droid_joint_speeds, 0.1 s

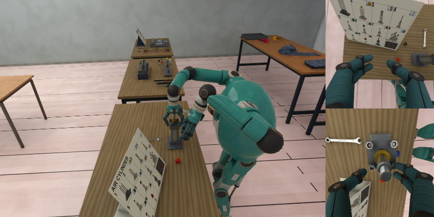R joints 113 15 -77 73 -77 90 70, 410 127 187, 0 -2 -100, -98 -20 0, 61, tips 0 -38 146, 12 42 147, -12 38 147. L joints 131 120 -89 127 -78 94 -47, 332 421 337, 42 8 -91, 16 -99 -2, 30, tips 0 24 146, 12 -23 147, -12 -23 147. Torso joints 481. Base. Camera 286 1203 940, 15 -85 -51, -99 -15 -3

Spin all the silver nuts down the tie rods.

[-0.06, 0.24, 0.01, 0.51, 0.00, -0.06, 0.26, 0.54, 0.000, 0.000, 0.000, 0.000, 0.000, 0.000, 0.000, 0.000, 0.000, 0.01, -0.04, 0.02, 0.02, 0.01, 0.02, 0.06, 0.76, 0.000, 0.000, 0.000, 0.000, 0.000, 0.000, 0.000, 0.000, 0.000, 0.000, 0.000, 0.000, 0.00]
